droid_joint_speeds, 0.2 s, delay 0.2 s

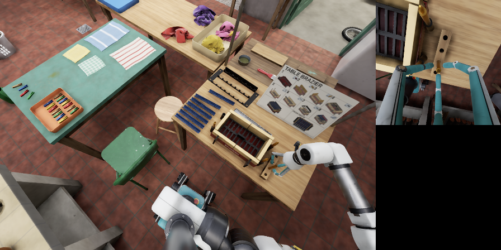R joints 110 68 -102 108 -85 89 -28, 474 -301 101, 1 0 -100, -38 -93 0, 30, tips 0 -21 200, 18 11 199, -18 11 199. Torso joints 291. Base. Camera 101 22 973, 34 22 -91, 53 -85 -1

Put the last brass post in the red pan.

[0.00, 0.00, 0.00, 0.00, 0.00, 0.00, 0.00, 0.86, 0.000, 0.025, 0.000, -0.021, -0.008, 0.000, 0.019, -0.007, 0.000, 0.000, 0.000, 0.000, 0.00]
